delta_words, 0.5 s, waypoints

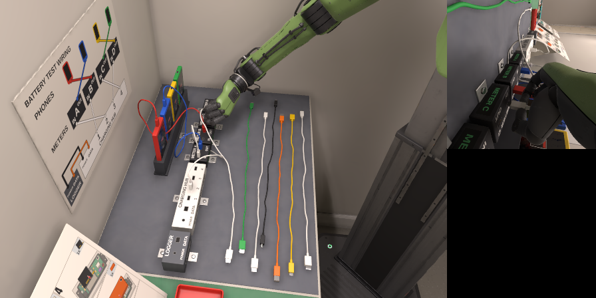R -63 771 865, -85 53 -4, -1 -8 -100, 1, tips 18 35 106, 20 57 108, 6 45 62, -10 43 55. Base. Camera 824, 0 73 69, 100 0 0

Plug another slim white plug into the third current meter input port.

R right 1 down 2 away 1 close 1t502507497i501492496m500499501r500499501
